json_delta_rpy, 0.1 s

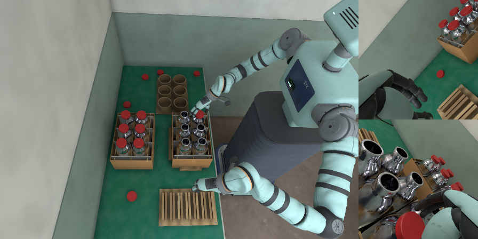R 460 -36 201, 1 -1 -100, 93 37 1, 63, tips 13 1 104, 21 77 106, 5 77 106. L 502 376 311, 0 1 -100, -100 0 0, 16, tips 12 -26 105, 20 -54 105, 5 -54 106. Base. Camera 640 567 1086, -7 -54 -84, -100 3 6

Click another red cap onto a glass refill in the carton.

{"right": {"grip": 0.84, "index": {"index_x": -0.9, "index_y": -1.4, "index_z": 0.2}, "middle": {"middle_x": 0.6, "middle_y": -1.6, "middle_z": 0.2}}}
